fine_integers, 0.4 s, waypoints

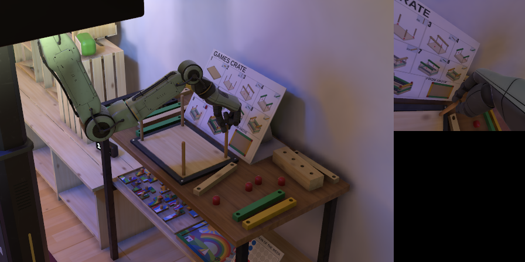R 622 -154 145, 2 -1 -100, 86 -51 2, 0, tips 11 48 149, 31 64 151, 8 54 84, -13 50 75. Base. Camera -605 -1615 1289, 51 68 -52, 80 -60 0
62217,-15450,14528,27137,15424,183,0,1089,4752,14885,3102,6361,15100,828,5364,8422,-1347,5020,7511,0,0,0

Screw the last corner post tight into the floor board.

62221,-15474,14468,27142,15423,173,39,2205,5217,14674,2560,5891,14804,829,5360,8376,-1346,5019,7522,-1,0,-5
